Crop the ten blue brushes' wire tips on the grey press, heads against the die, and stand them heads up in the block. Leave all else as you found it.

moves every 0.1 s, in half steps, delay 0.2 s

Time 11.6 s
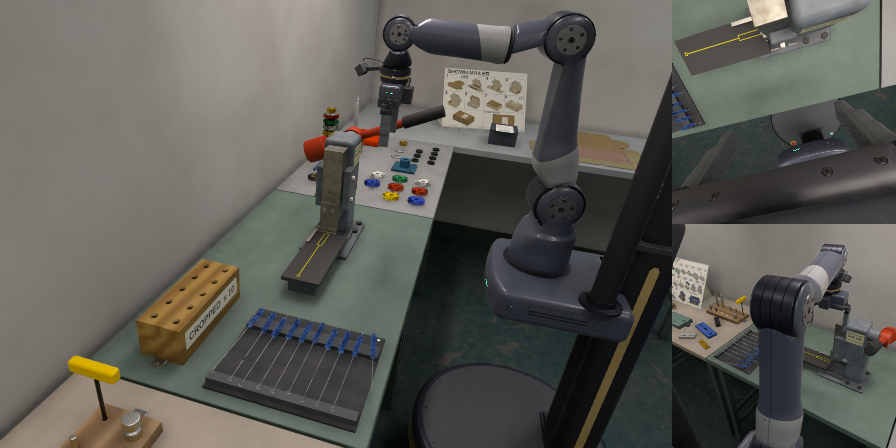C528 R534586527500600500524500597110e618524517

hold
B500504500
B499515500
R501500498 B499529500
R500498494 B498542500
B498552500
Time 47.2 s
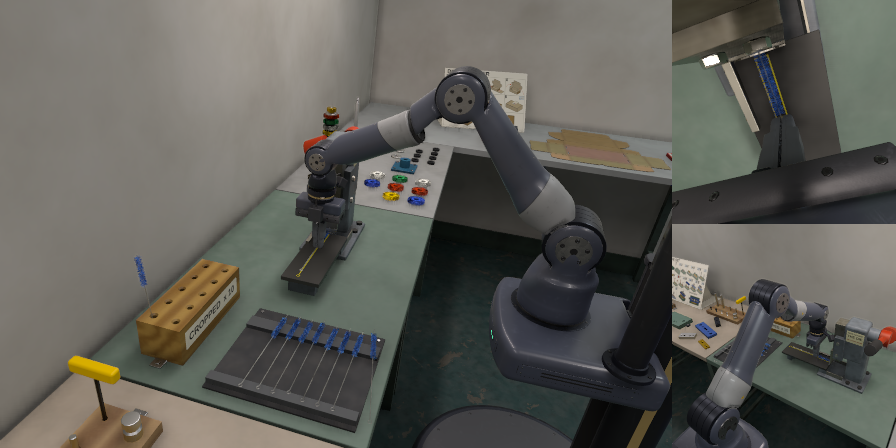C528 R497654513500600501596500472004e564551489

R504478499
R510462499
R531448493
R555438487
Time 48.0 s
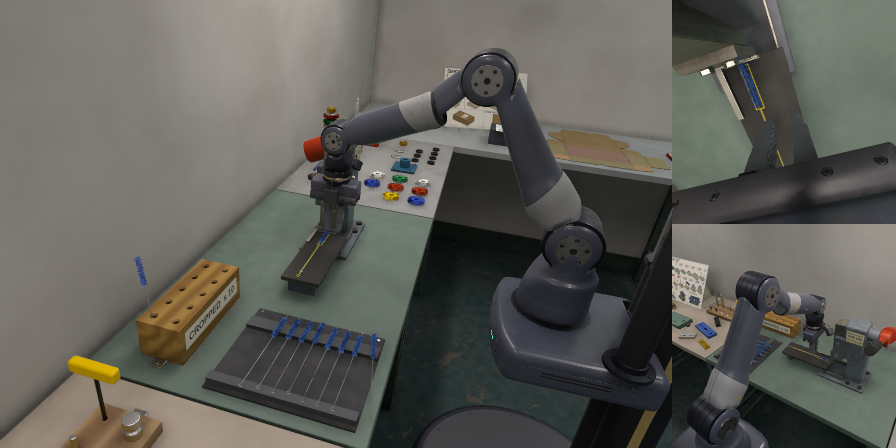C528 R507639511500600501596501472018e576539485

R577424512
R571422527
R563422541
R557424556
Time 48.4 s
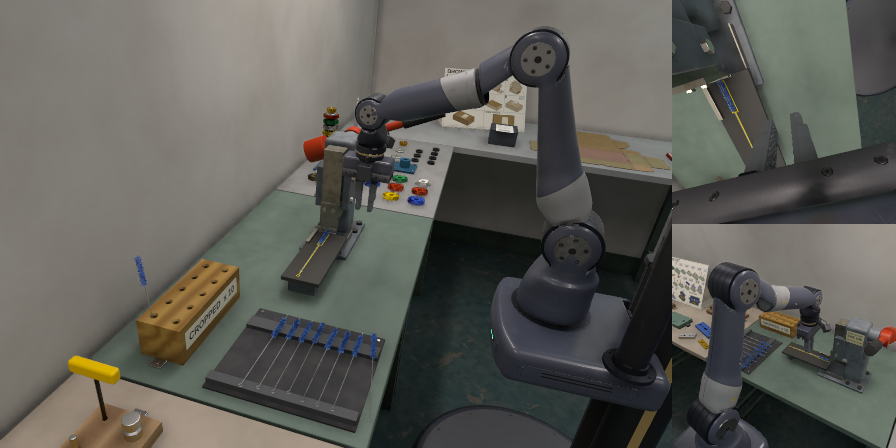C528 R525623511499600501596501472018e595529479

R548428567
R541430573
R538432576
R538432578
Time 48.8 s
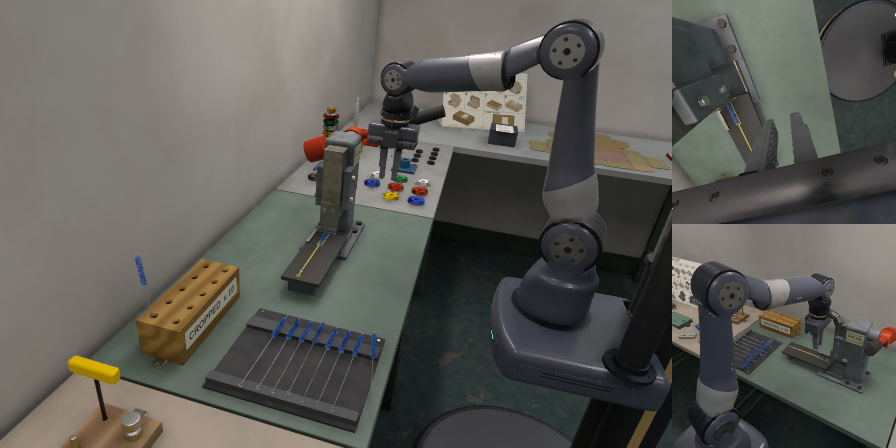C528 R537606522499600501596501472018e606525478

R538434576
R538434576
R538432576
R540434576
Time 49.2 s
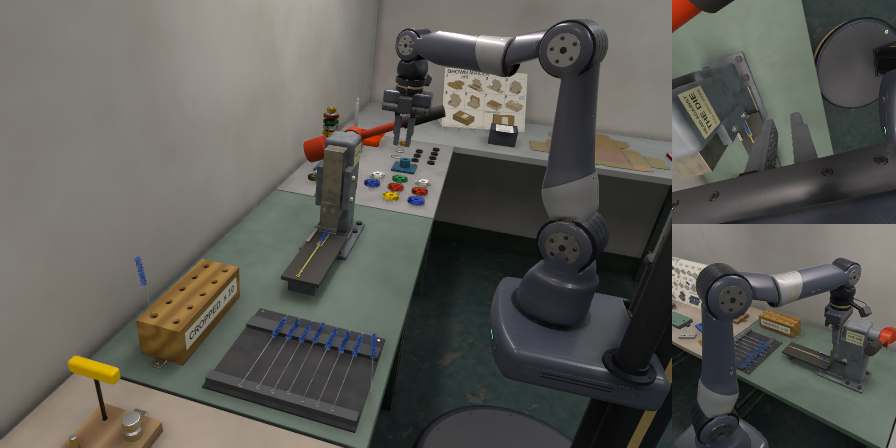C528 R544593537500600500596501472018e607526482

R540442576
R537452574
R531480555
R527510534
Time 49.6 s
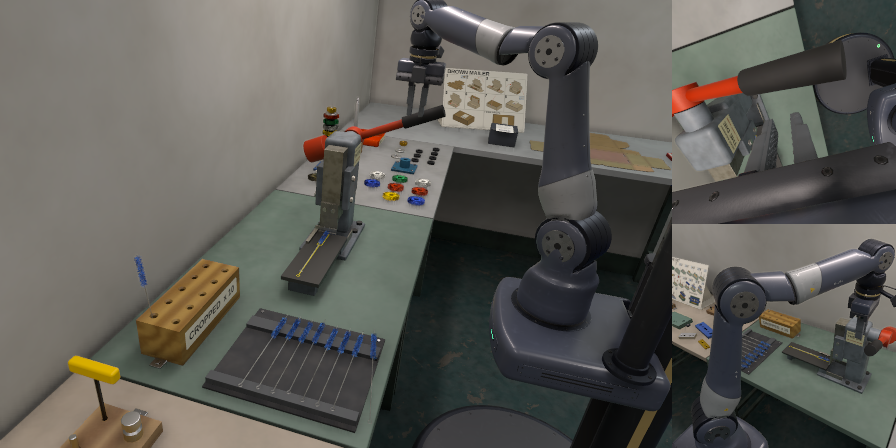C528 R553578554500600500596500472018e606528491

R526538511500500500500
R530560495
R531584493
R529596493
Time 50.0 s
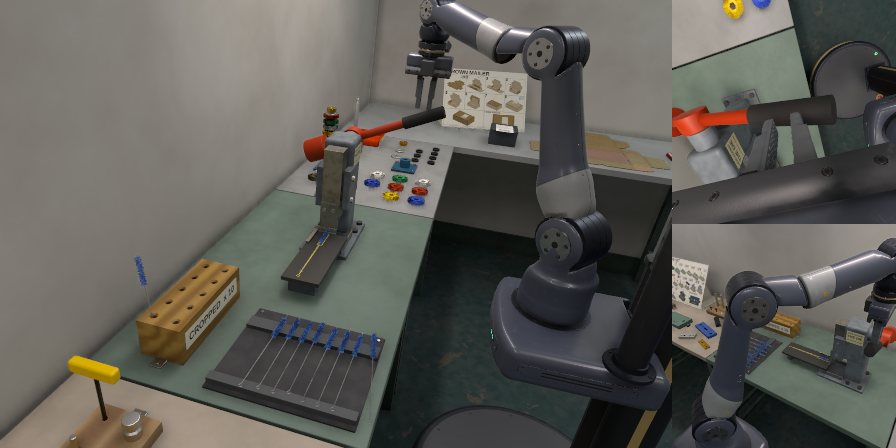C528 R559576564500600500596500472017e606529495

R522598495
R514594498
R506584500
R501576502
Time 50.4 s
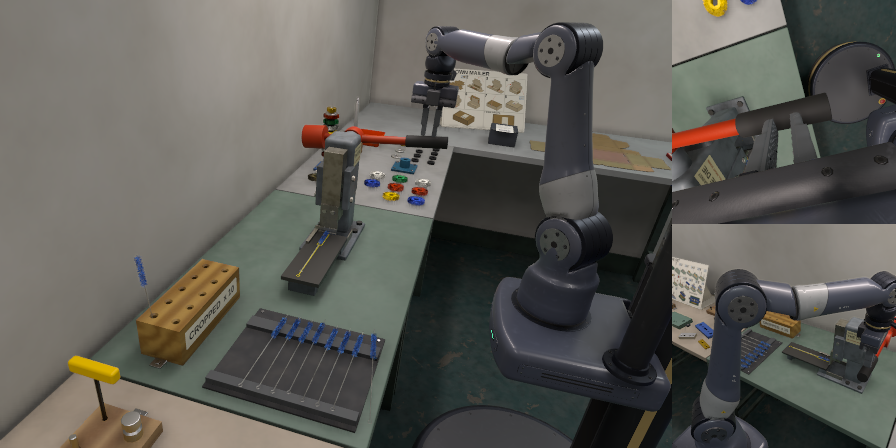C528 R565596563499600500596501472017e610528492

R497576503
R495580504
R493568504
R495554504
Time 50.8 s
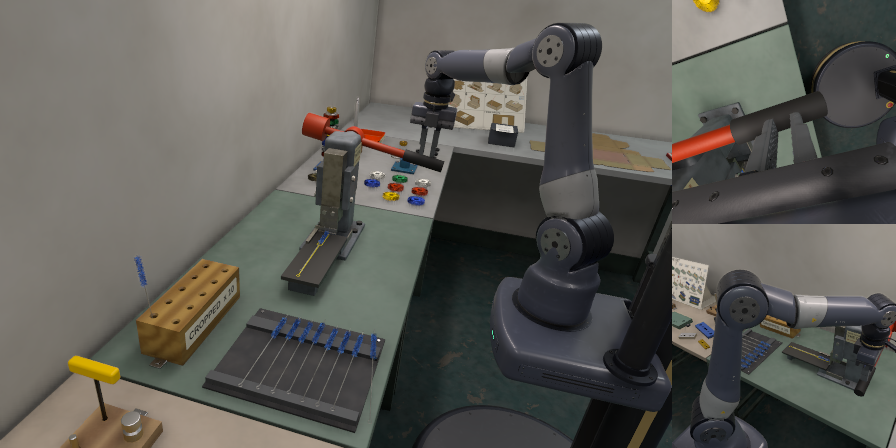C528 R565607563498600501596502472017e609528494

R499526502
hold
R502514501
hold
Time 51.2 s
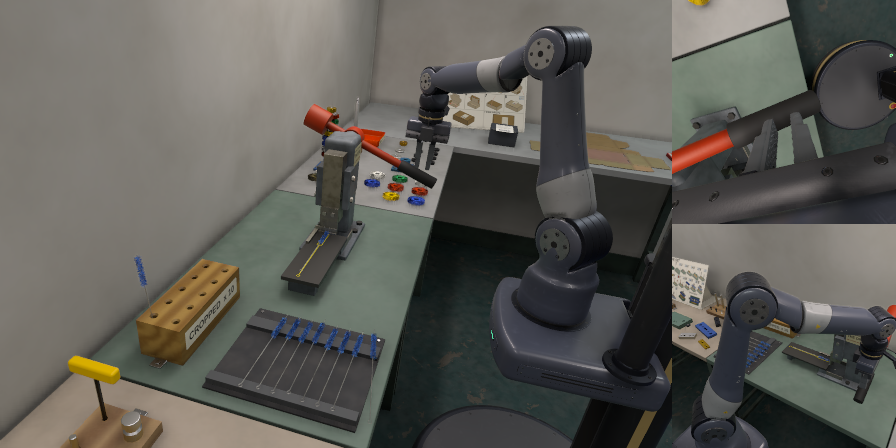C528 R564617563498600500596502472018e607530496

R502510501
R506496500
R508472500
R510440499
R508414500
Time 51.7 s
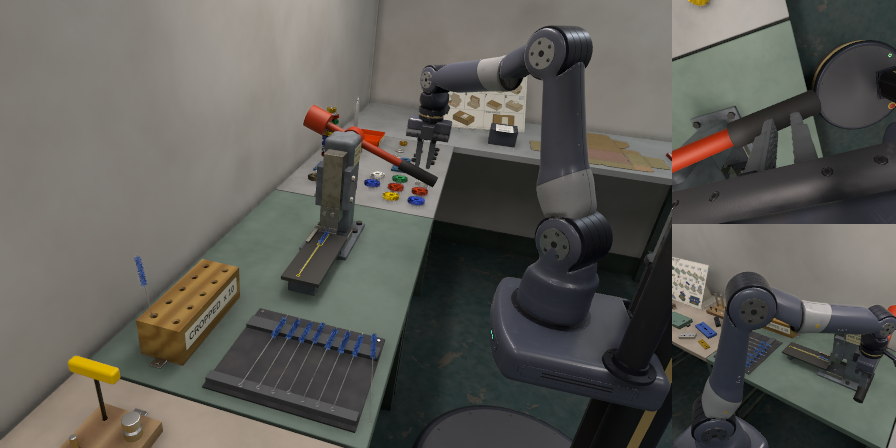C528 R564616563499600500596501472018e607529496

R499400502
R489398505
R478402509
R470408511
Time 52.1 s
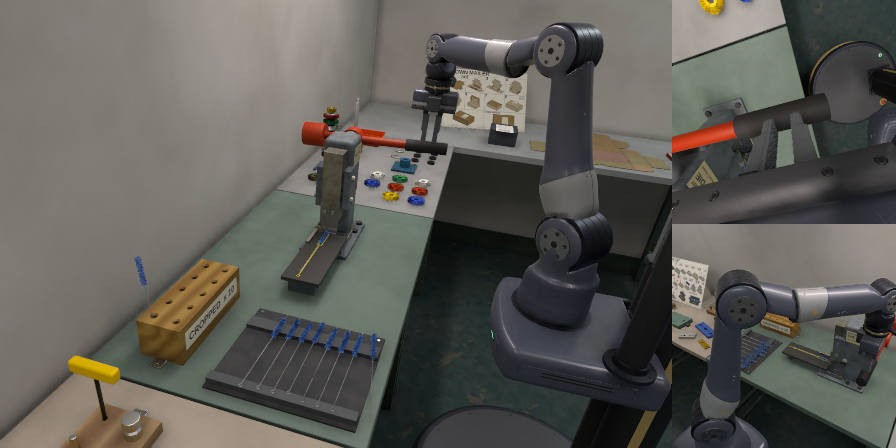C528 R565594563499600500596501472018e610528492

R467426510
R469450501
R470480478
R470504449
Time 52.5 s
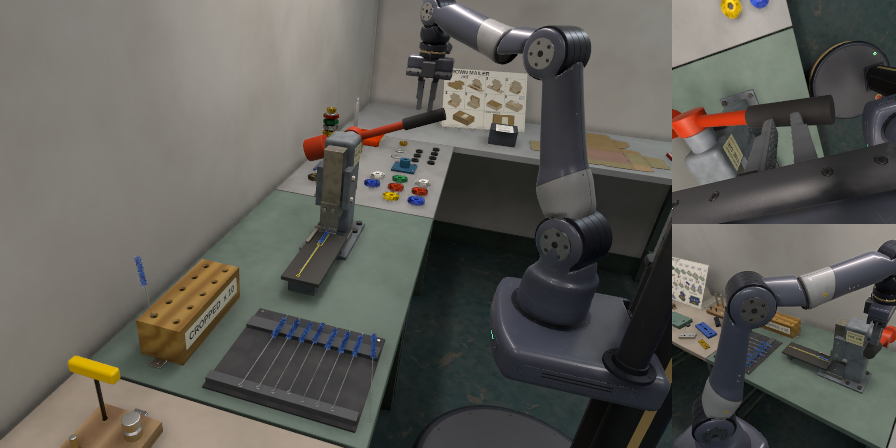C528 R559576564500600500596500472018e606529495

R466530431
R463552426
R462564424
R464564423
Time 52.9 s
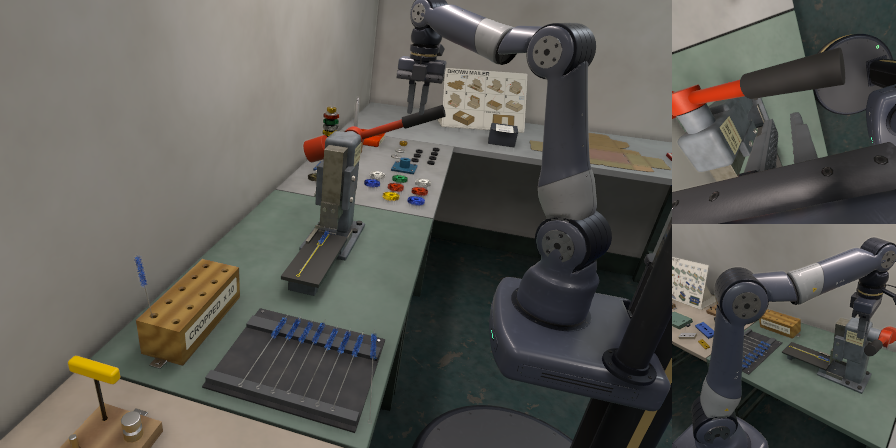C528 R552579553500600500596500472018e606528490

R464566423
R465566425
R465566425
R463566426
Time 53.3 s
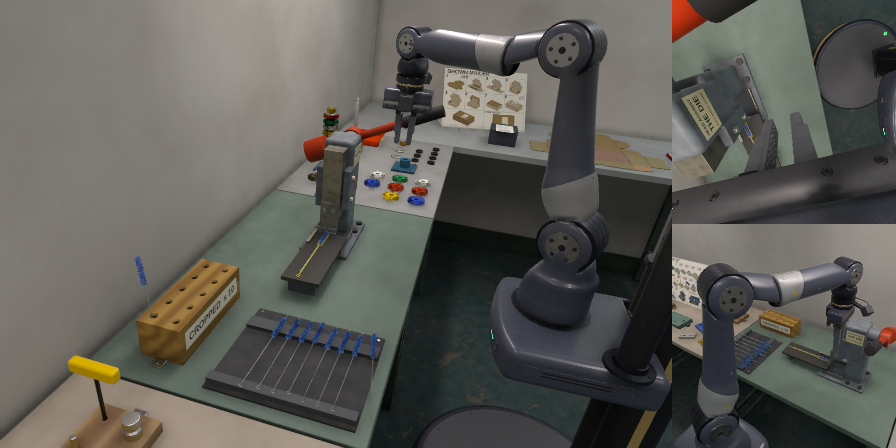C528 R544594536500600501596500472018e607526482

R461566426
R458566431
R452570439
R446572452
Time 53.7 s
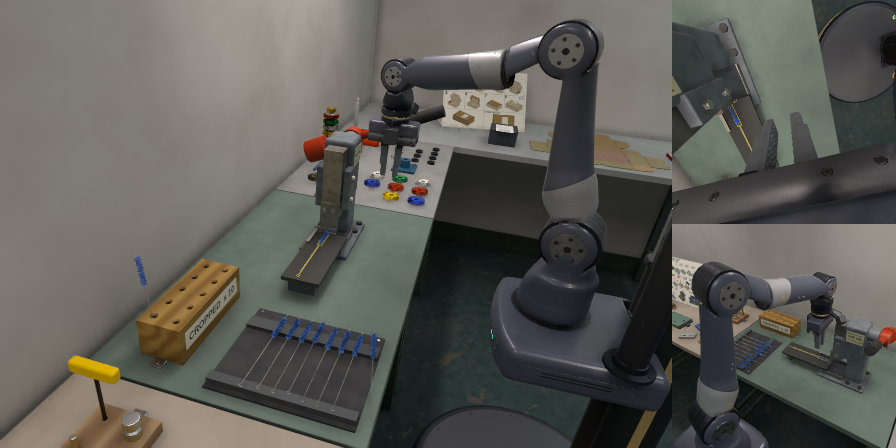C528 R535609520500600501596500472018e605525479

R435576465
R429574480
R425570496
R421568507
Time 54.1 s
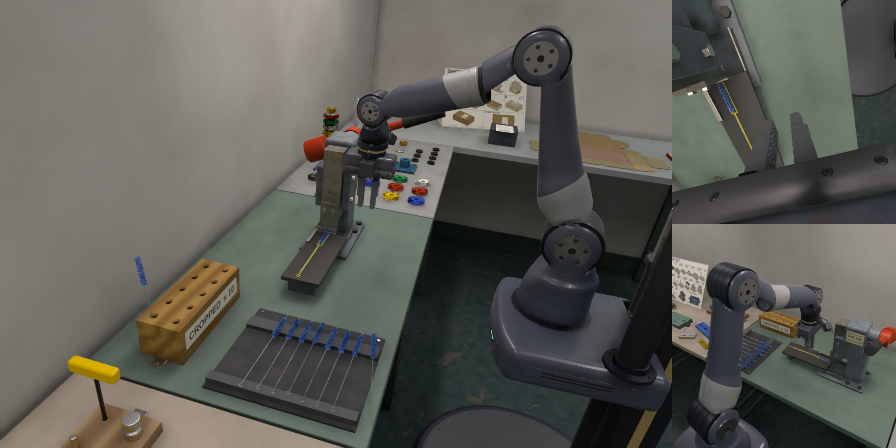C528 R522625510500600501596500472018e594529480

R417568515
R424564517
R440562516
R462558512
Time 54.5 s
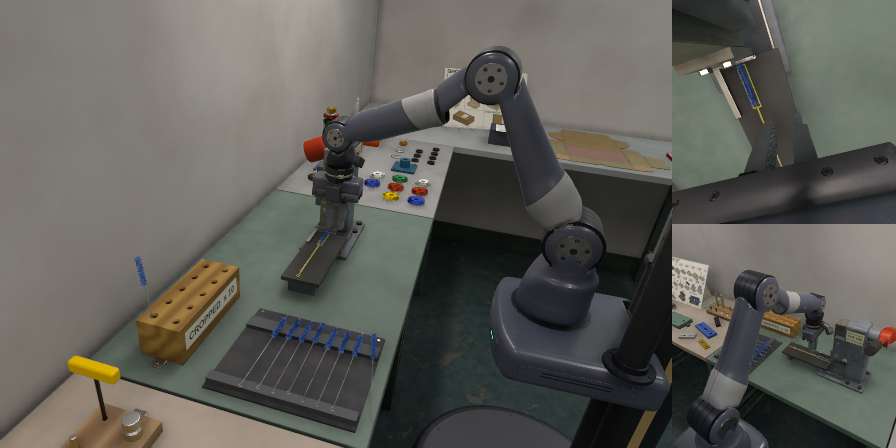C528 R506639511500600500596500472018e575540485

R483548505
R496532501
R502516499
hold
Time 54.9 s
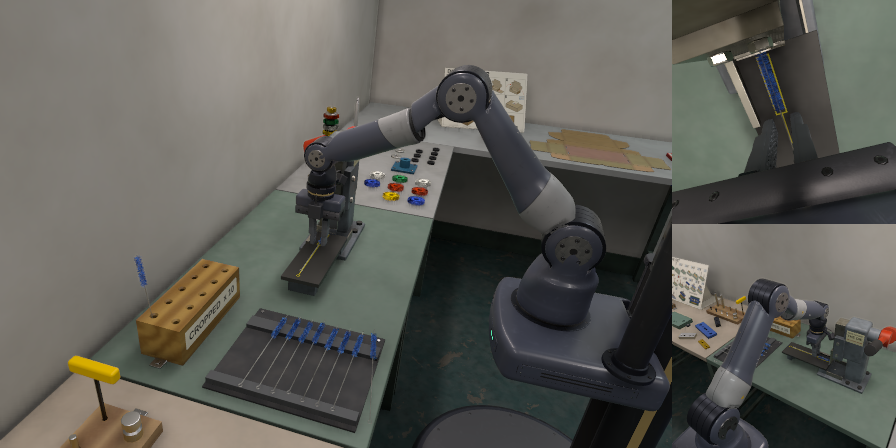C528 R497652513500600500596500472018e564550489

hold
hold
R502498501500500500482
hold
hold
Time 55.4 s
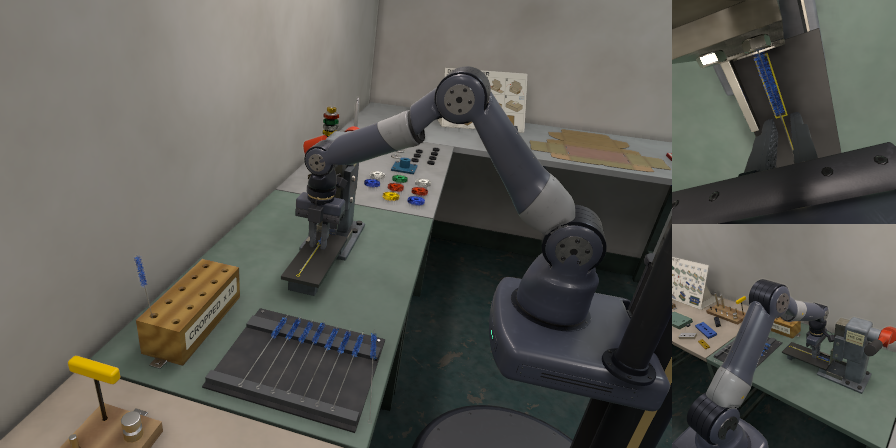C528 R496654513500600500596500472018e564551489

hold
hold
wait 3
R496494487
R491490471
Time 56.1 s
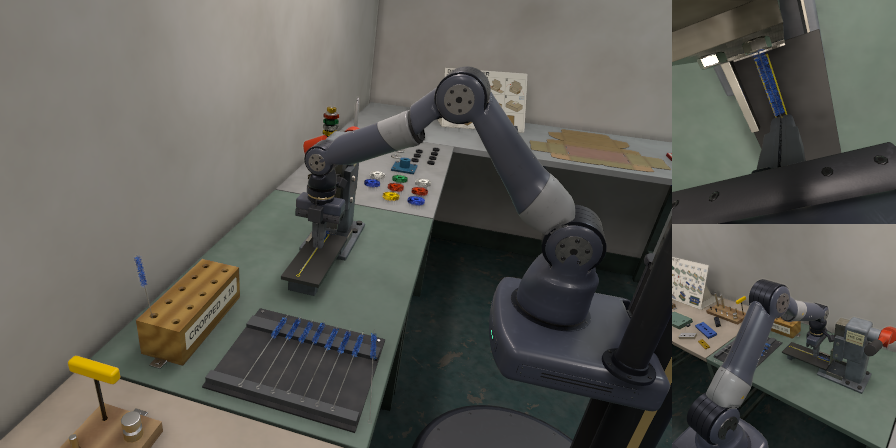C528 R497654513500600500596500472001e564551489

R486482467505496503500
R482476468512492505500
R472464464519486507500
R465456461526484509500
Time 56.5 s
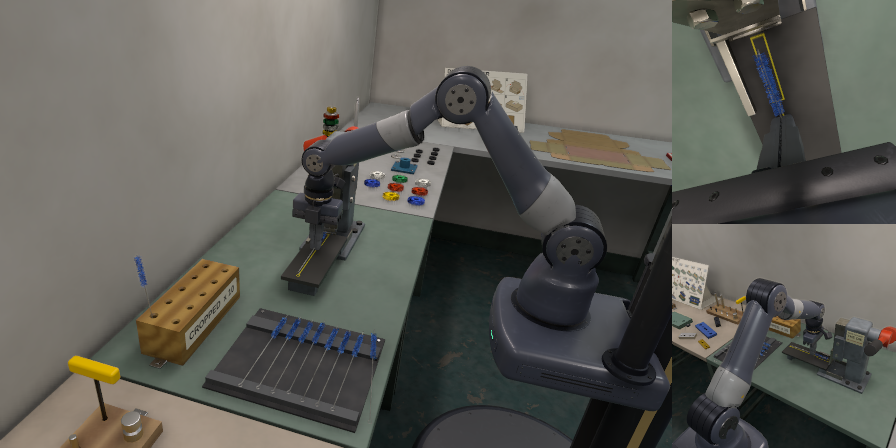C528 R495653509500600501596500472001e564550486

R462452457529482512500
R462450457529480512500
R460450458528480510500
R460452458528482510500
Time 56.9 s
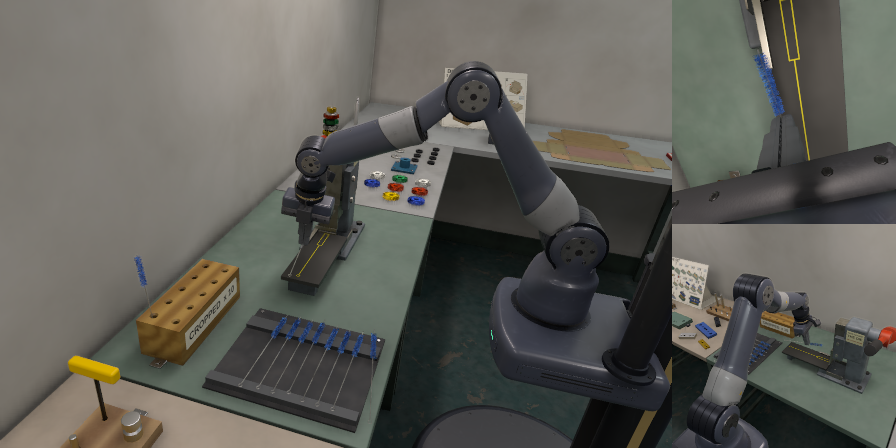C528 R487644500491598519598512485001e565546476

R459458454529482512500
R459462454529480512500
R456466451528480510500
R456474451528482510500
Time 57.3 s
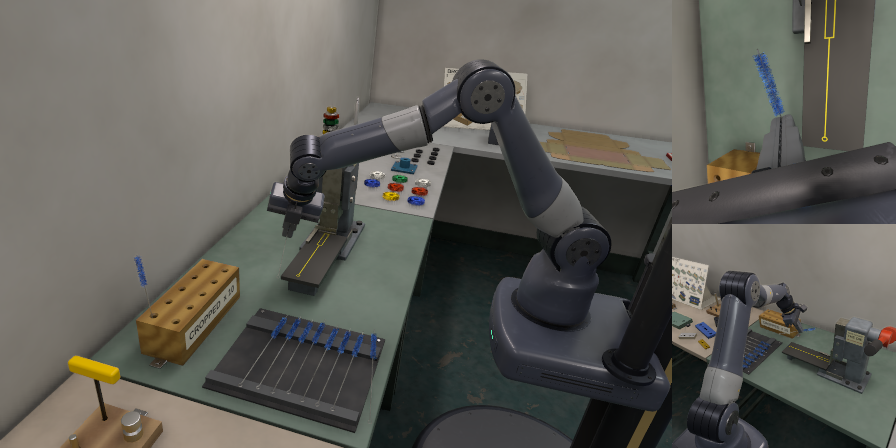C528 R479635491481591536598520501001e566544467

R455478449528482510500
R455478447529480512500
R453478448529480512500
R455478447528480510500
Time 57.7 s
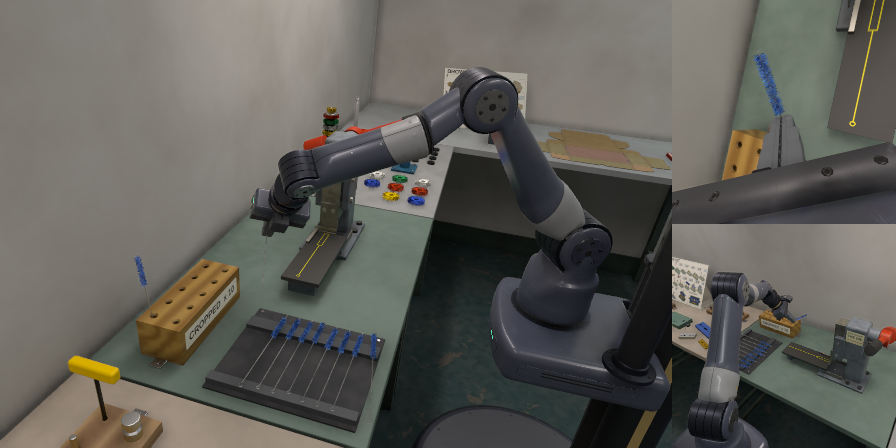C528 R469628480467580551594526520001e564547458

R455480447528482510500
R454478445529482512500
R455478447529480512500
R455478447528480510500
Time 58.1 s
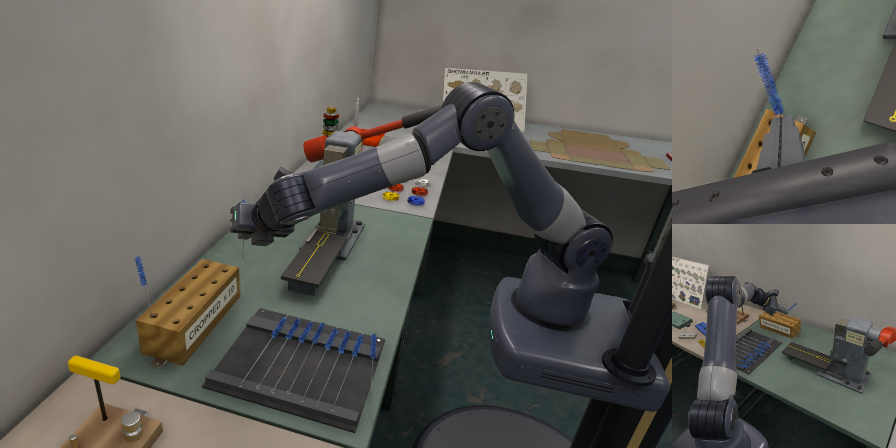C528 R457623466451562562587526542001e560552449

R454478445528480510500
R455478443529480512500
R456476444529482512500
R456476444529480512500
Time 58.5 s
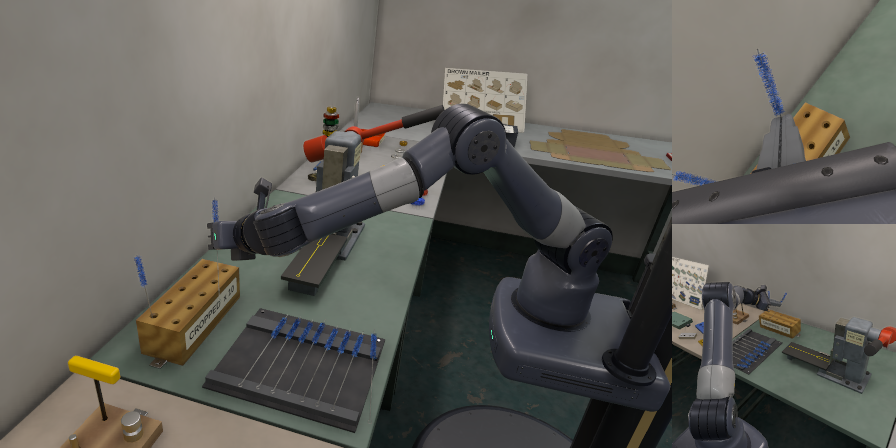C528 R446618453438543565577522560001e556559442

R456480451529480512500
R454484460529480512500
R457490482528480510500
R461496502526482511500
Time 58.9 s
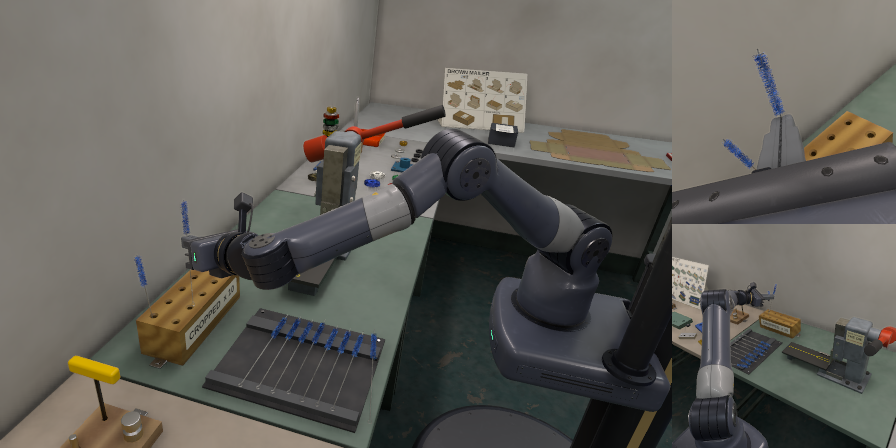C528 R436614441425523562566513574001e552569435

R471500509519486509500
R481502508514490504500
R494498506
hold
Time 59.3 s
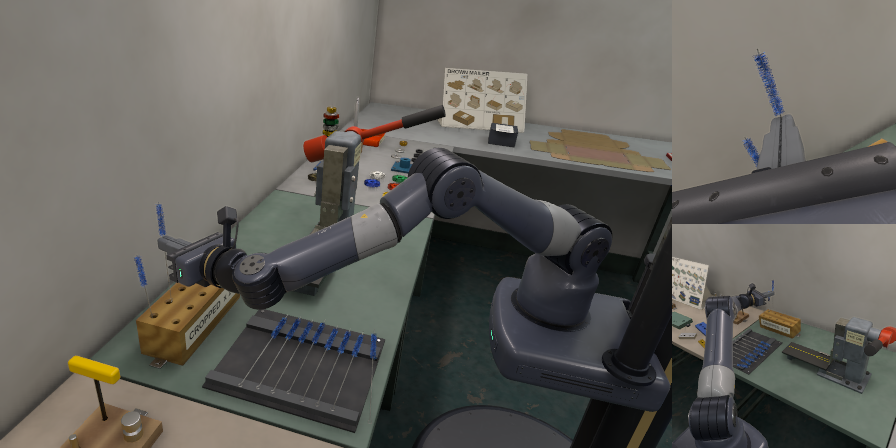C528 R428613439417507556556503583001e548576436

R502498501501500502500
hold
hold
hold
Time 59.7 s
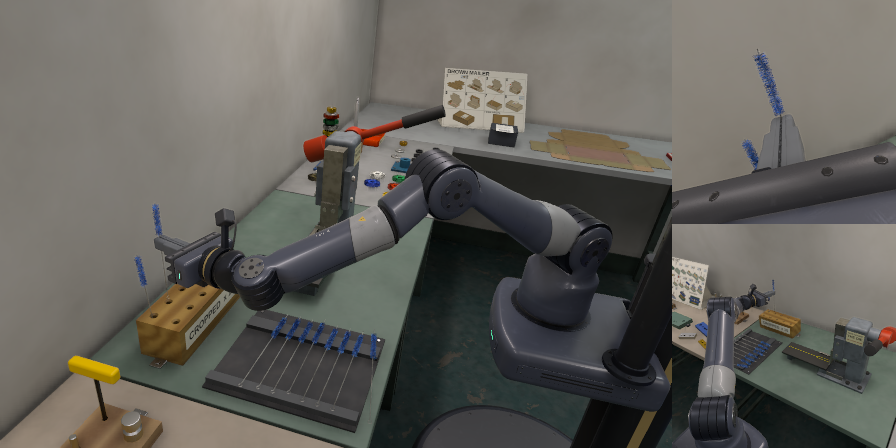C528 R426613439415503553553500585001e547577436

hold
R503498503
hold
R503496503
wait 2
